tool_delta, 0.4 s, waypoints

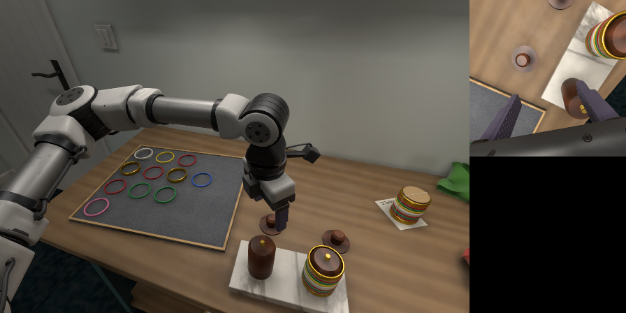R 65 392 328, 10 99 5, 43 0 -90, 79. Base. Camera 538, -1 60 80, 100 2 0

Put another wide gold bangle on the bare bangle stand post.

R440358522501510496500 B500500500
